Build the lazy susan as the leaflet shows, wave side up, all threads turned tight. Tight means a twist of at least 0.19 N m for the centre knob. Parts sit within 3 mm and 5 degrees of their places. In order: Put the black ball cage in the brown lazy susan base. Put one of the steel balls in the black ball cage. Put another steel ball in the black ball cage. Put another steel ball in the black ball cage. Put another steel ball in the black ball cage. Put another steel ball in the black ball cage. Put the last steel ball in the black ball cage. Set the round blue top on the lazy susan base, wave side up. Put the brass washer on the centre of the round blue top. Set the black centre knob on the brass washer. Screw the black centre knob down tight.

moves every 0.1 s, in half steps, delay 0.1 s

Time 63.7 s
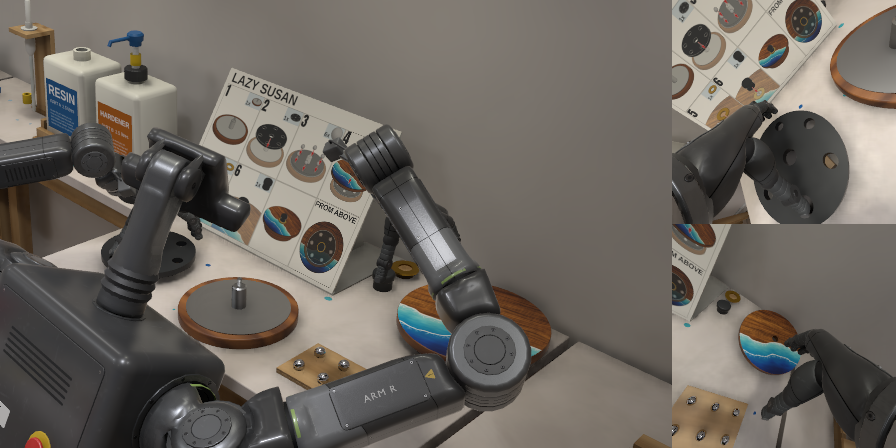C526 R540668574500600500572500569096t515488623i521606624m504606625r487607622l472604602e557657496 L437708646500600500415500447096t515531612i521376612m504376614r487375610l471380589e342672611

L500514497
hold
L499500499
hold
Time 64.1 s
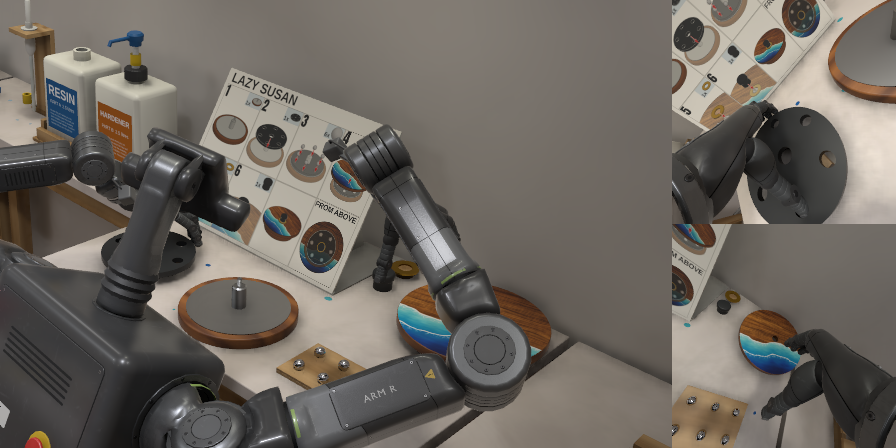C526 R540668574500600500572500569096t515488623i521606624m504606625r487607622l472604602e557657496 L437711646500600500415500447096t515531612i521376612m504376614r487375610l471380589e341671611

L500498497
hold
Li500505504m500505504r500506504l501503504
L500500497i500510508l501508508
Li500505504m500505504r500506504l501505505
Li500501501m500506504r500505504l500505505
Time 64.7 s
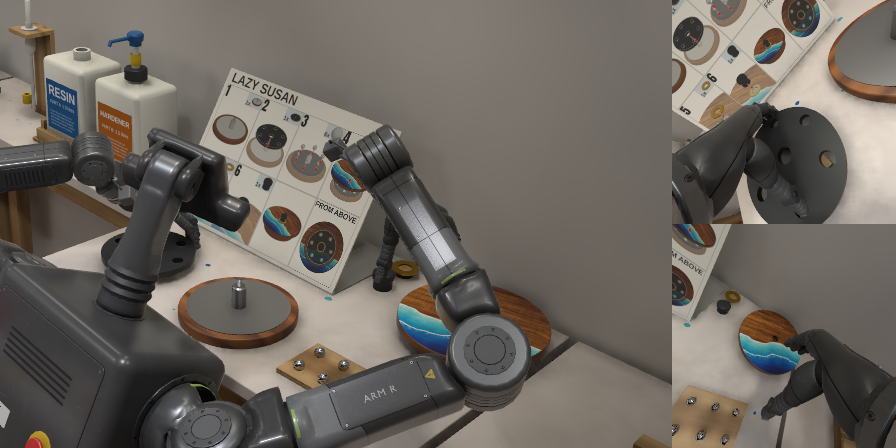C526 R540668574500600500572500569096t515488623i521606624m504606625r487607622l472604602e557657496 L437711646500600500415500447096t515531612i521381617m504380617r488380613l472385594e341671611

Lt500499501i500505502m500501500r500506504l500504503
Lt500494504i500508504m500501500r500506504l500505504
Lm500500499
Lm500501500
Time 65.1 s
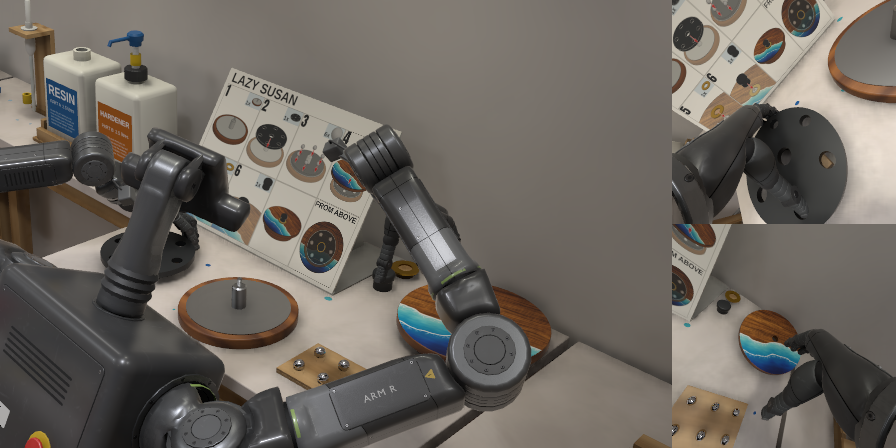C526 R540668574500600500572500569096t515488623i521606624m504606625r487607622l472604602e557657496 L437711646500600500415500447096t516530613i521382617m504382618r488386618l472390598e341671610

Li499508503
Lt498498501i499510505m500503501r500503501
Lt498498501i499511505
hold
Lt498496501i499512505m501504501
hold
Lt497495502i499514505r501504501
hold
Lt497495502i499516506m500506501
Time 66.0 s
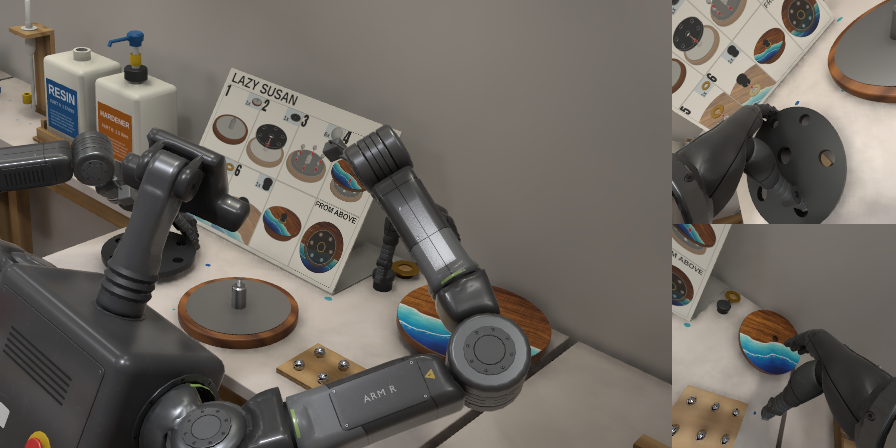C526 R540668574500600500572500569096t515488623i521606624m504606625r487607622l472604602e557657497 L437711646500600500415500447096t517526615i521381617m504382618r487386618l472391599e341671611

hold
Lt496494502i499517507m501507502r501505502e501512504
Le502524507
Lt495494502i499519507m501508502r501506502e502526507
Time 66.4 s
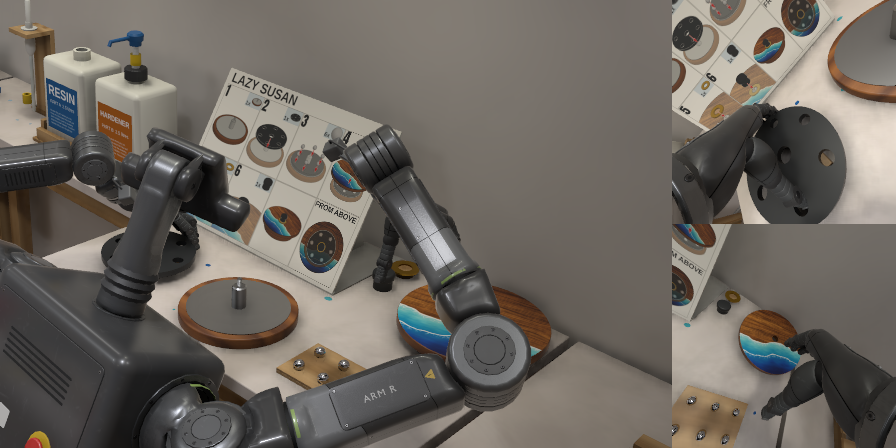C526 R540668574500600500572500569096t515488623i521606624m504606625r487607622l472604602e557657496 L437711646499600500415499447096t517525616i521381616m504381618r487386618l472391599e341672611

Lt496493502i499521507m501509502r501507502e504524507
hold
Lt496492503i499521508m501510503e501520504
hold
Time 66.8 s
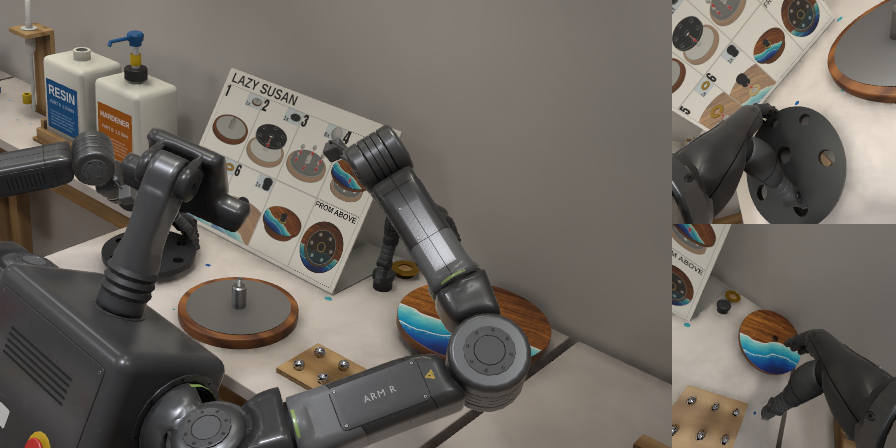C526 R540668574500600499572500569096t515488623i521606624m504606625r487607622l472604602e557657497 L437711646499600500415499447096t516524617i522381616m504382618r488386618l472391599e342676612

Lt495491503i498522508m501510503e503520506
hold
Lt495489504i498523508m501510503r501507502e503516506
hold
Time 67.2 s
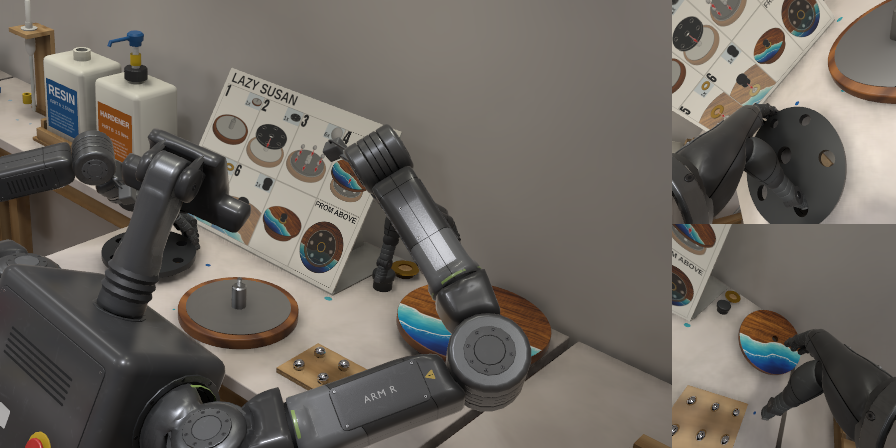C526 R540668574500600500572500569096t515488623i521606624m504606625r487607622l472604602e557657497 L437711646500600500415499447096t516525617i522381617m504382618r488386618l472391599e342680613

L500500500t496490503e501516504
Le501516504
hold
Lt496491503i498521507
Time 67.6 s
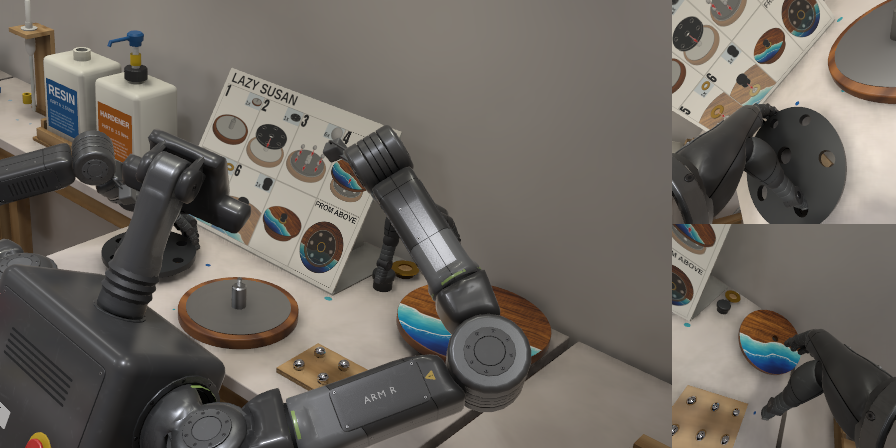C526 R540668574500600499572500569096t515488623i521606624m504606625r487607622l472604602e557657497 L437711646500600500415499447096t516525617i522381617m504382618r488387618l472391599e343683614

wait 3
L500498497
L500494497t496492502r501507503
L499490499
L499482499
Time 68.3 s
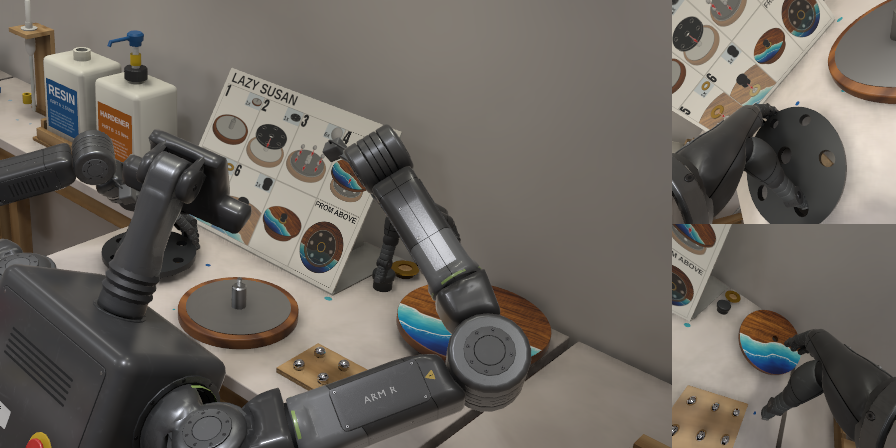C526 R540668574500600499572500569096t515488623i521606624m504606625r487607622l472604602e557657497 L437711646500600499415499447096t516525617i522381617m504382618r488387618l472391599e343683614

L500470497r501509503
L503452494
L508434489500502500500
L524422476501504501500
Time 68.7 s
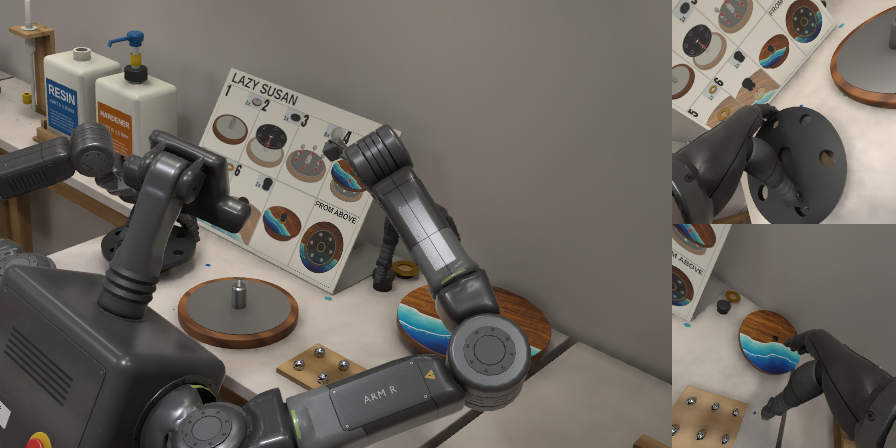C526 R540668574500600500572500569096t515488623i521606624m504606625r487607622l472604602e557657497 L437706646500600500415500447096t517524617i522381617m504382619r488387618l472391599e344683615

L542424457501508501500
L561448440500510500500e559472549
L573476428500512500500e560468545
Re500496500 L577490421500512500500e564466540
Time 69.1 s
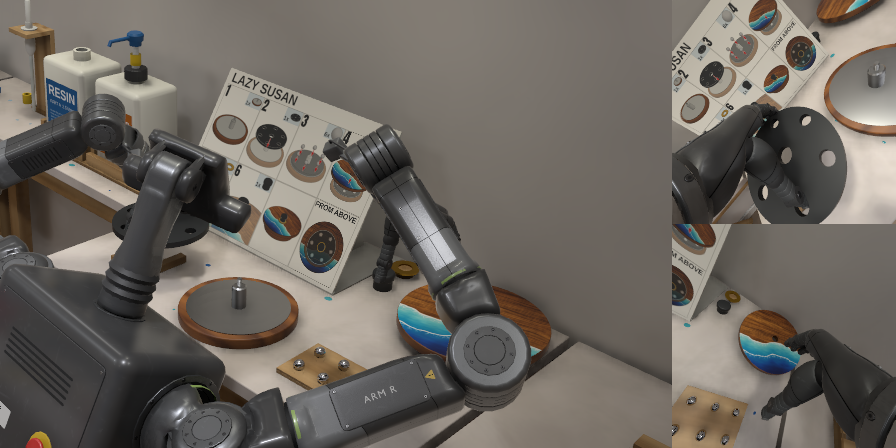C526 R540668574500600500572500569096t515488623i521606624m504606625r487607622l472604602e557656496 L447691636500600500412500452096t517524617i522381617m504382619r488387618l472391599e357677626

L578496420500512500500e573466543
L580496421500512500500e583466541
L578496423500512500500e590466537
L577496421500512500500e595464531
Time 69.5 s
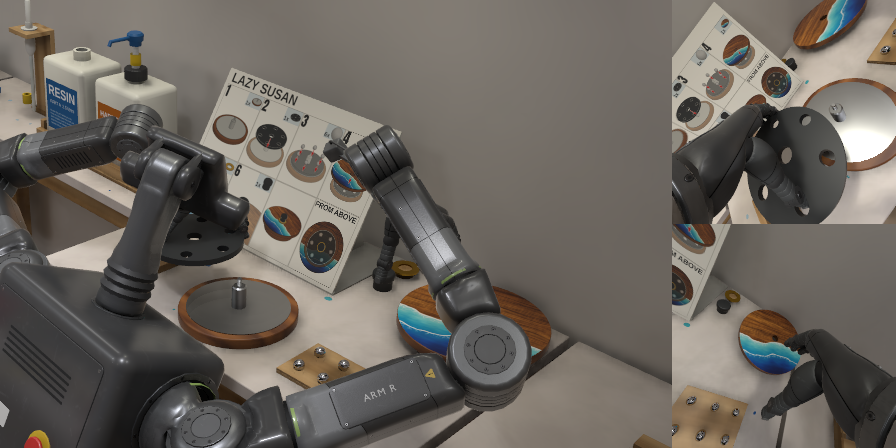C526 R540668574500600499572500569096t515488623i521606624m504606625r487607622l472604602e557657496 L462691622500600501409500459096t517524617i522381617m504382619r488387618l472391599e369671632

L575498423499512499500t495492503i498522508r502509503e596466524
L561512437499510499500
L546526453500508500500
L522534474
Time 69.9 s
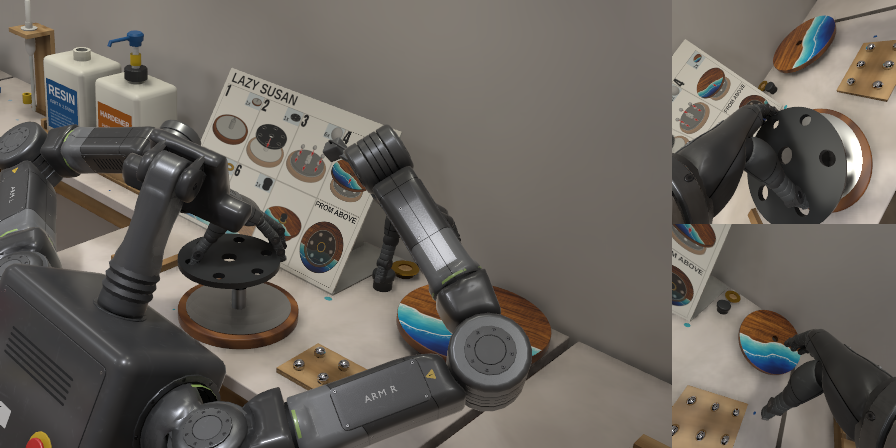C526 R540668574500600500572500569096t515488623i521606624m504606625r487607622l472604602e557657496 L477692607500600500406500467096t516525617i522382617m504383619r488387619l472391599e388665638

L507532490
L499520499t496492503i497521507m502508502r502508502
Lt496492502i497520507
hold
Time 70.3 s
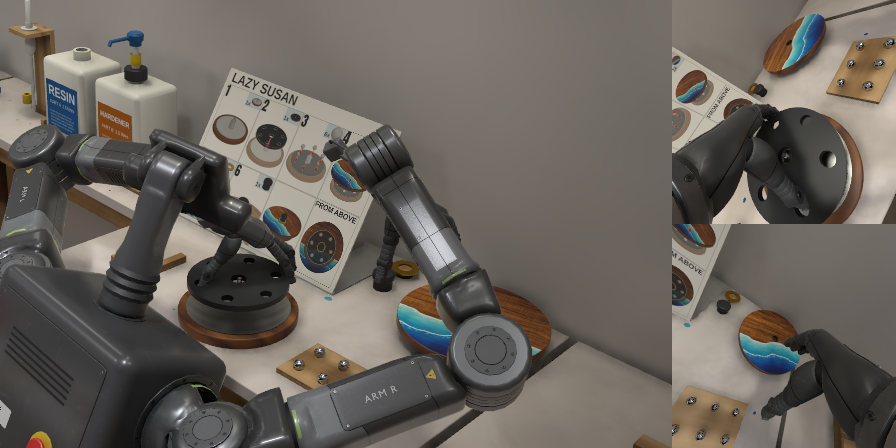C526 R540668574500600500572500569096t515488623i521606624m504606625r487607622l472604602e557657496 L480699604499600500405500468096t516526616i522382618m504383619r488387619l472391599e392667639

Lt496493502i498519507
hold
Li498519507m501508502r501507503
hold
hold
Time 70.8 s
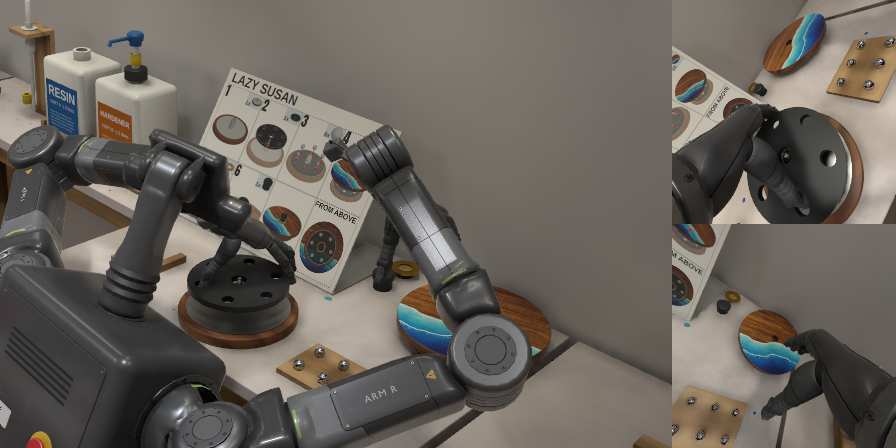C526 R540668574500600500572500569096t515488623i521606624m504606625r487607622l472604602e557657496 L480699605500600500405500468096t517525617i522381617m505382619r488387619l472391599e392667639

L500500500t496495501m501507501r501507502
L500506503500502500500
L500512503
L500516500
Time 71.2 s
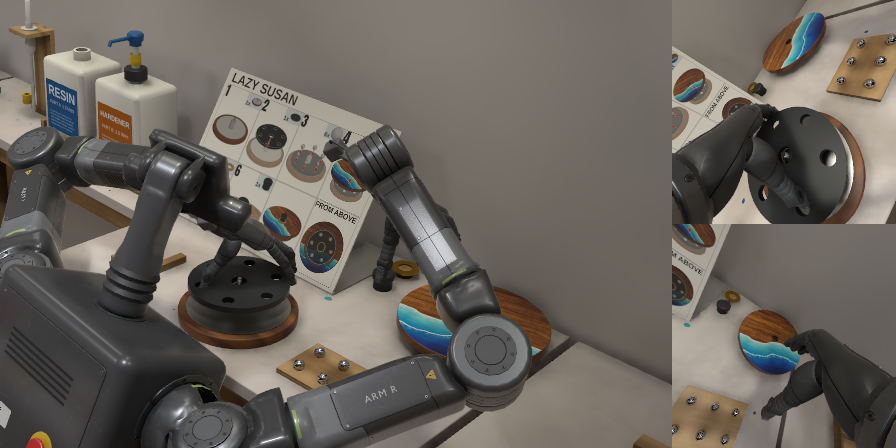C526 R540668574500600500572500569096t515488623i521606624m504606625r487607622l472604602e557657496 L480700605500600500405500469096t518525617i522381617m504382618r488387619l472391599e391667639

L500526497t494494502m501508502
L500532497
L499528499
L499520499
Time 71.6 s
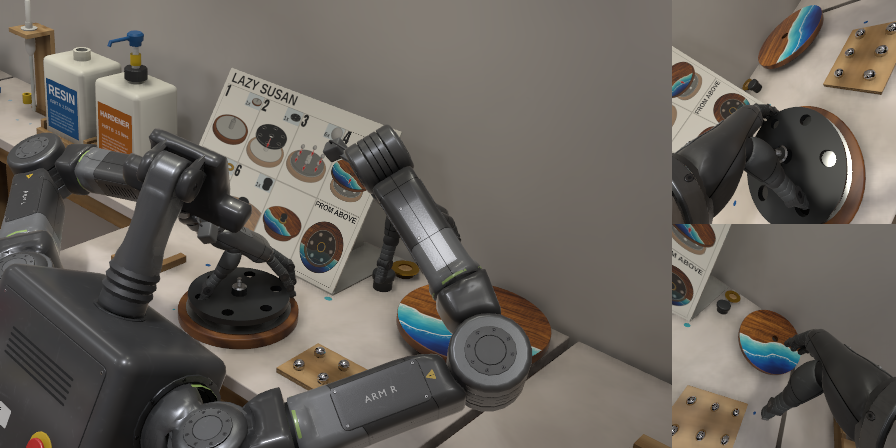C526 R540668574500600500572500569096t515488623i521606624m504606625r487607622l472604602e557657496 L480706605499600500405500469096t517525617i522381617m504382619r488387619l472391599e391670639

L499510499
hold
L500500497500500500500
hold
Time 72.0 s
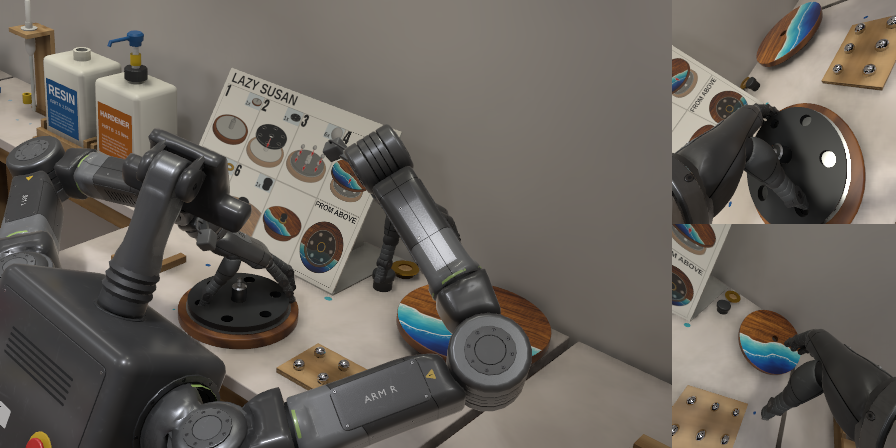C526 R540668574500600500572500569096t515488623i521606624m504606625r487607622l472604602e557657496 L480708605500600501405500469096t516525617i522381617m504382618r488387619l472391599e390672639

Li498520507r502508502
Lt498496502i499510504m501504501r501504501
L499500499499498501500t501500500i500500501m500501500r500500501
L499498499t498501499i500499499m500499499r500499500l500499499
Lt502501499i500499499m500498499r500498499l500498498
L501486499500502500500t498502498i500500498m500498498r500498498l500497498e501490499
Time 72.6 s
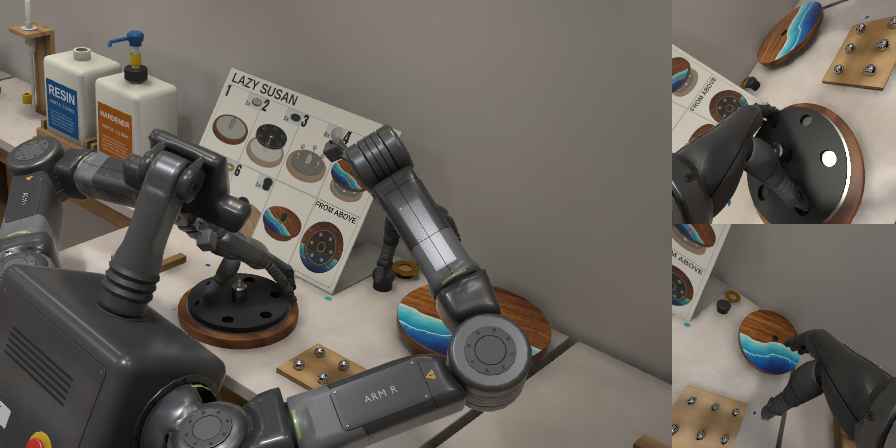C526 R540668574500600500572500569096t515488623i521606624m504606625r487607622l472604602e557657496 L480708605500600500405500468096t517526616i522378616m504381618r488385618l472391599e390672639

L500470497t499503498i500498498m500497498r500498498l500497497
L500448497t498505496i499495496m500495496r500493494l500493494
L499428499t500502498i499497497m500497498r500493494l499492492
L499422499t500500499i499499499m500499499r500494495
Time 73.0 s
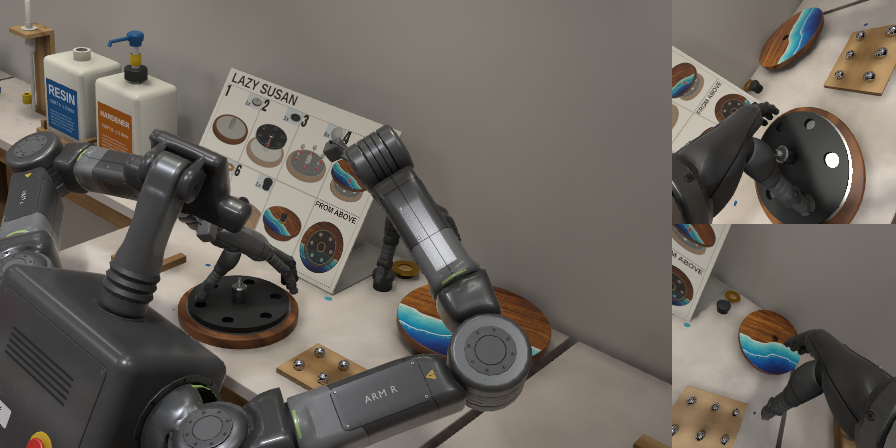C526 R540668574500600500572500569096t515488623i521606624m504606625r487607622l472604602e557657496 L480703605500600500405500469096t515530613i522377614m504378615r488382616l472388597e390669639

L499432496l499496496
L500456497l499497497
L501478499i500501500
hold
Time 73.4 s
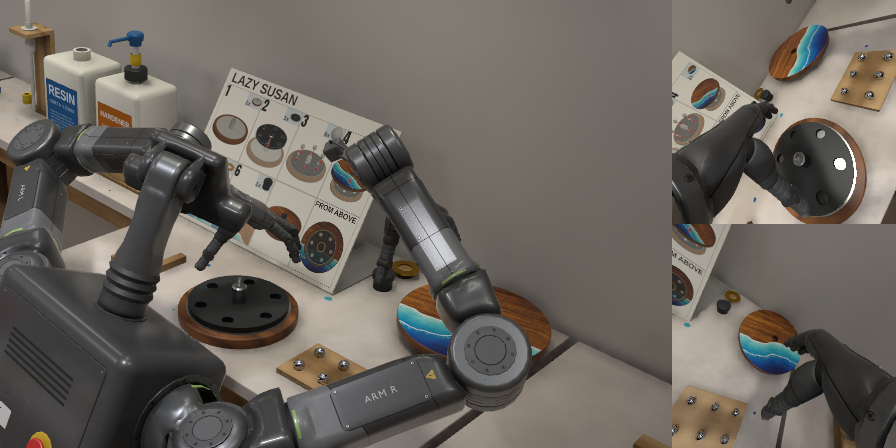C526 R540668574500600500572500569096t515488623i521606624m504606625r487607622l472604602e557657496 L480690605500600500405500469096t515530612i521376613m504376614r488376611l472383592e392664638

hold
L499498499
Ll500499499
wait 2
Lt500499501i500501501m500501500
Lt500496503i498505504m499515503r499509504l500501501
Lt502491507i496511508m500555496r499541506l501521514
